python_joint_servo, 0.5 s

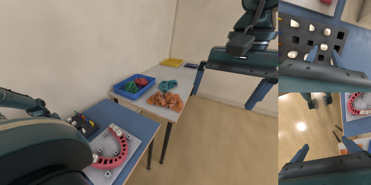R joints 125 11 -94 80 -56 98 -110, 417 6 493, 0 0 -100, 0 100 0, 110. L joints 32 105 -92 70 142 -53 33, 133 685 114, 1 -18 -98, -100 -5 0, 46. Torso joints 435. Base. Camera 103 52 645, 70 49 -52, 58 -82 0
right.servo_j([2.188, 0.187, -1.646, 1.396, -0.979, 1.716, -1.911])
right.gripper.move(0.110)
left.servo_j([0.558, 1.837, -1.608, 1.224, 2.487, -0.927, 0.575])
left.gripper.move(0.046)
torso.move(0.435)
base.move(0.000, 0.000, 0.000)

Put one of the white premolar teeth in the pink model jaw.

left.servo_j([0.563, 1.723, -1.689, 1.126, 2.559, -0.875, 0.518])
